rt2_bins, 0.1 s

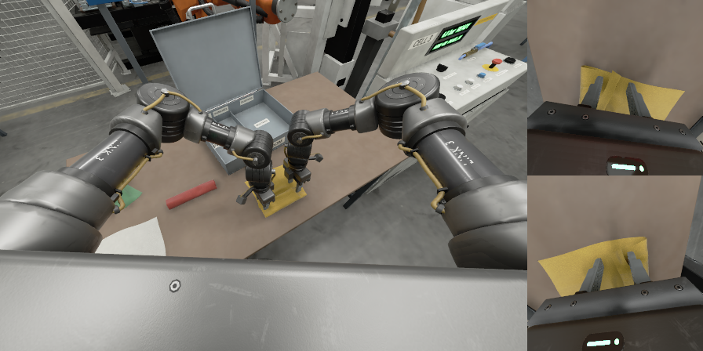R 484 -112 839, -12 -6 -99, -84 -53 13, 44. L 405 18 838, -5 -4 -100, 84 54 -6, 42. Base. Head 2 58. Camera 119 2 1492, 53 2 -85, 4 -100 0

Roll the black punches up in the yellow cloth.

0 131 130 128 129 126 128 154 130 129 128 129 128 127 157 128 128 128 128 128
